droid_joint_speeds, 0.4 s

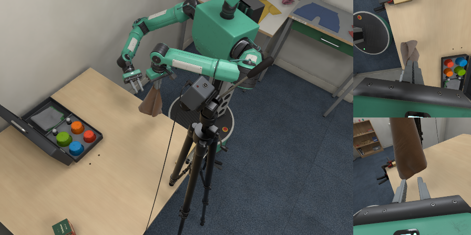R joints 43 41 -54 98 -66 46 -63, 586 -58 189, 8 94 -33, 100 -9 0, 26. L joints 123 30 -112 93 -62 85 -35, 598 131 416, 0 -1 -100, 100 -2 0, 2. Torso joints 620. Base. Camera 1139 849 1418, -41 -42 -81, -80 59 11

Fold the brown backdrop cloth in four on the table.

[0.00, 0.00, 0.00, 0.00, 0.00, 0.00, -0.01, 0.76, 0.00, 0.00, 0.00, 0.00, 0.00, 0.01, 0.00, 1.00, 0.000, 0.000, 0.000, 0.000]
